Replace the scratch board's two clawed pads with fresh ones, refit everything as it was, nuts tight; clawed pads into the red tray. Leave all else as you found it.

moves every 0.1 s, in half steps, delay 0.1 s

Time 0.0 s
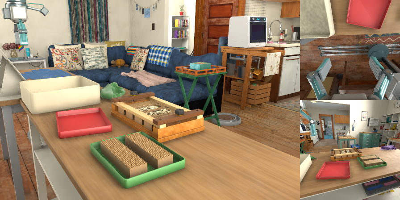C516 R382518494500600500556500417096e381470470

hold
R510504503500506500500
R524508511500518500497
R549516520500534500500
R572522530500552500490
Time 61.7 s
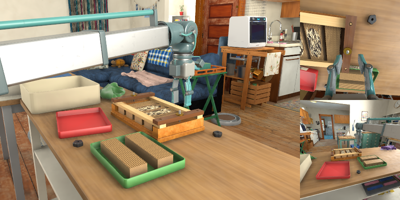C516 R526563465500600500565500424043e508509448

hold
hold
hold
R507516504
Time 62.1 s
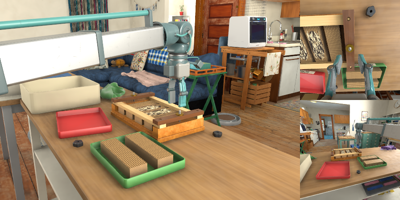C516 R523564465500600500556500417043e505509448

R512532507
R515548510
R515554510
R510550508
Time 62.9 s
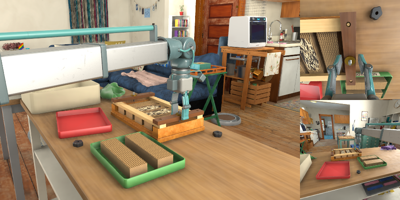C516 R526576467500600500556500417043e508520450

R500500500500500500481
hold
hold
hold
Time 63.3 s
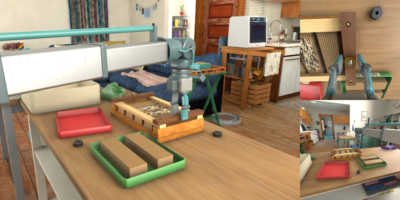C516 R526576467500600500556500417030e508520449

hold
hold
R500500500500500500493
hold
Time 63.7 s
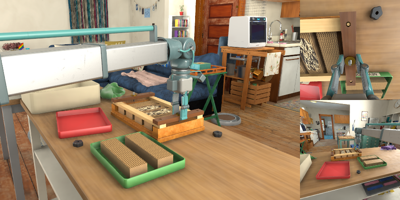C516 R526576467500600500556500417029e508520449

R500500500500500500504
hold
hold
hold
hold
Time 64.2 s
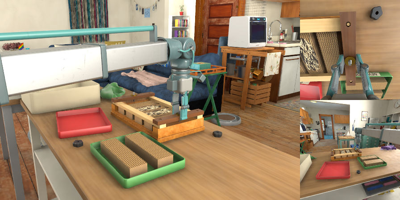C516 R526576467500600500556500417029e508520449

hold
R500484500
R500466500
R500446500
R503440499500496500500
R515446490500480500500
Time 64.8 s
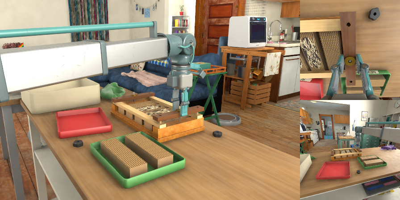C516 R526572467500600500556500417029e508516449

R528458479499460502500
R546474466499436502500
R557488458500420500500
R563504452500410500500
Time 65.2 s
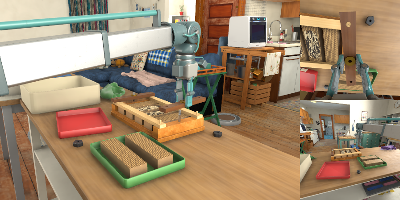C516 R530563464500600500572500431029e512509447

R566514450500408500500
R564524450500406500500
R565532451500408500500
R563542452500408500500
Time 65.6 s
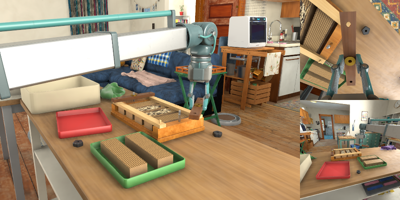C516 R542565456500600500598500479029e523510439

R562552454500412500500
R558568456500418500500
R551582462501426498500
R536588472501444498500
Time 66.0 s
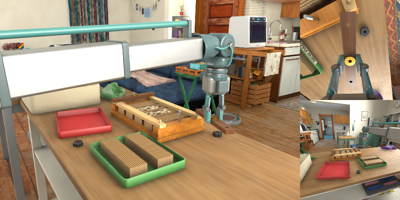C516 R552574447499600500595501532029e533518432

R523586483501464498500
R511568492
R504550497
R501526498
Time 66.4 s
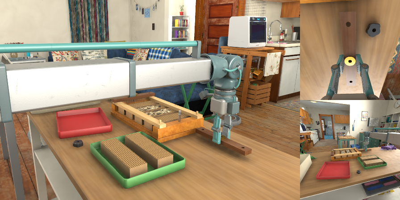C516 R558589444500600500583500556029e537531429

R498512499
hold
hold
R500502500499500502512
hold
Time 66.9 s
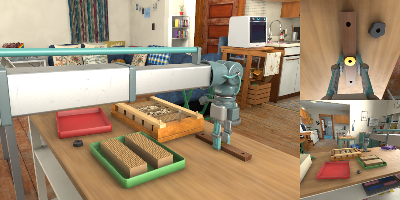C516 R558592443500600500583500556029e537534429

hold
hold
hold
hold
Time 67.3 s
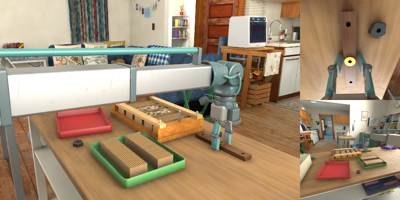C516 R558593443499600500583500556041e538535429

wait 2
R500482500
R499464502
R494438506500502500500
R488424514500506500500
R467412535500518500500
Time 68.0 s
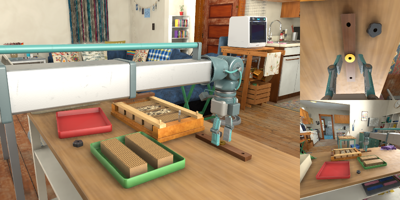C516 R557587444500600500583500556042e537530429

R448412558500530500500
R429422580500540500500
R420438588500546500500
R414452594500548500500
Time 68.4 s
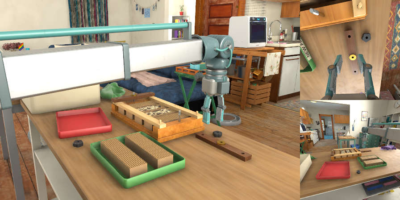C516 R550572452500600500590500543041e530517437

R413464596500548500500
R412472598500550500500
R412478598500550500503
R410482599500552500500
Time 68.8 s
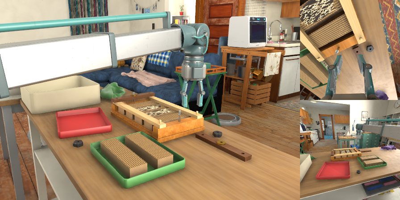C516 R535565469500600500599500514041e517510452

R410486599500552500500
R410490599500552500500
R411492600502550501500
R411494600502550501500
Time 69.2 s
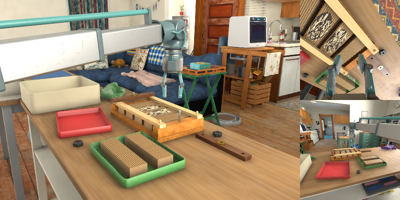C516 R519562487501600500598499483044e503507468

R411496600502552501500
R410500599500552500500
R410502599500552500500
R410504599500550500500
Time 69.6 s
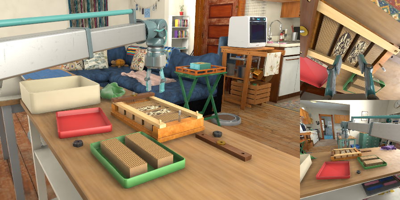C516 R503561504500600500588500453045e489507484

R411506600502550501500
R417508594502548501500
R424510586502544501500
R440510565500534500500
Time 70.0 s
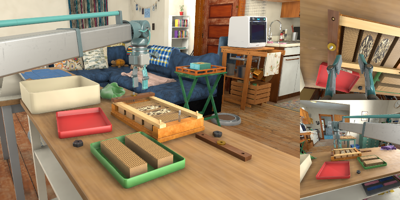C516 R487562522500600500570500429045e475507500

R457510545500524500500
R478506524500514500500
hold
hold
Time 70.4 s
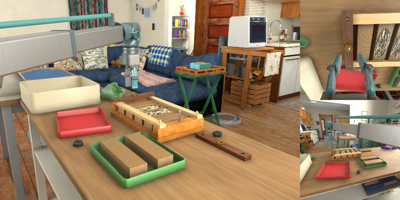C516 R478564531501600500557499418045e467509509

hold
R505514503
R511532508
R515548510
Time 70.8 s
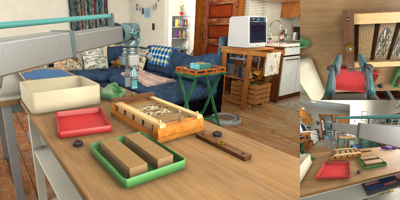C516 R479565532500600500556500417044e467509509

R515556510
R511552506
R505542503
R504524502
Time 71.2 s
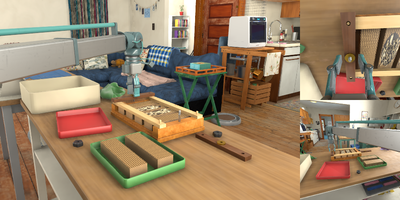C516 R481574533500600500556500417045e470517511

hold
hold
R500500500500500500480
hold
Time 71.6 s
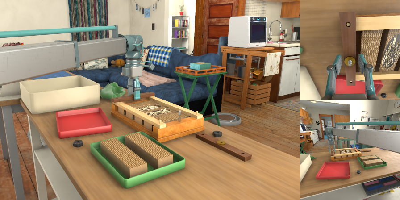C516 R481576533500600500556500417045e470520511

hold
hold
hold
hold
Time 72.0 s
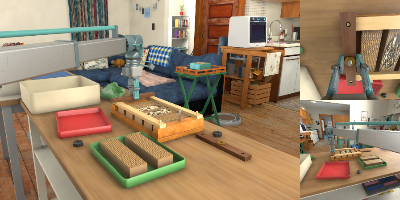C516 R481576533500600500556500417029e470520511

R500500500500500500493
hold
hold
R500500500500500500504
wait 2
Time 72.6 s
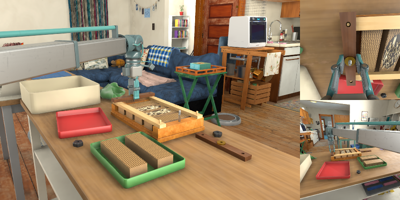C516 R481576533500600500556500417029e470520511

R500482500
R500462500
R498442499
R494438503
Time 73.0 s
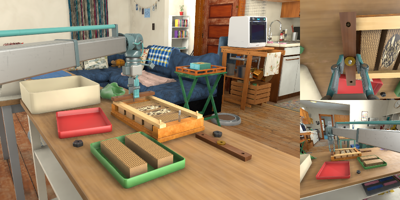C516 R481574534500600500556500417029e470518511

R472452514
R444476527
R411514542
R390548552
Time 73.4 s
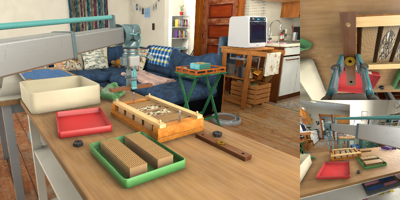C516 R477565535500600500556500417029e466510513

R383580555
R390596552
R413600542
R441594529
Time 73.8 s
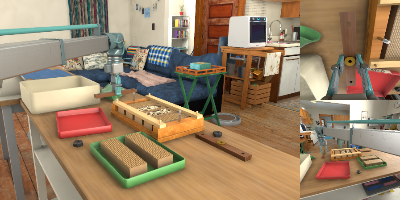C516 R458576545501600500556499417029e449520521

R469574515
R485554506
R497528501
hold
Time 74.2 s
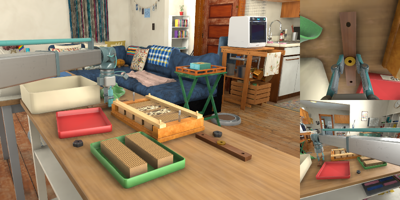C516 R450591548501600500556500417029e442533525

hold
hold
R500502500500500500512
hold
hold
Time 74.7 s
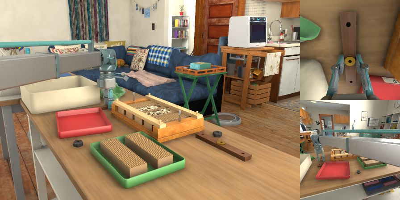C516 R450592548500600500556500417029e442535525

hold
hold
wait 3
R500482500
R500462500
